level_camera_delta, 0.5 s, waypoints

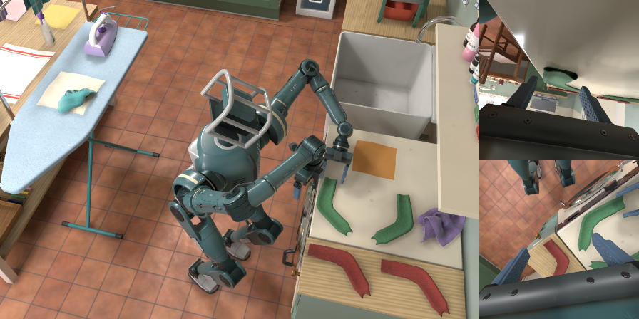R 240 1353 942, 0 100 0, 61 0 79, 110. L 390 1577 1130, -26 57 -78, 95 -1 -32, 74. Base. Camera 2458, 0 79 61, 100 0 0

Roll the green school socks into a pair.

R500500500 L501518501 B500500500
